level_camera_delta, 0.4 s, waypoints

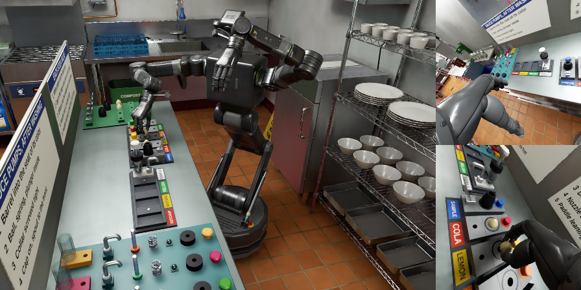R -340 728 1392, 0 100 1, -51 1 -86, 20, tips 15 30 124, 25 65 125, 6 66 125, -10 43 56, -22 42 51. L 27 431 1225, 0 100 0, 50 0 86, 96, tips 15 12 123, 21 -106 124, 4 -106 125, -13 -107 122, -28 -104 102. Base. Camera 1705, 1 50 87, 100 -2 0

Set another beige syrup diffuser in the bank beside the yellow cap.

R502511501500500503486t504529488i497486495m500485494r500500500l500500500 L500500500
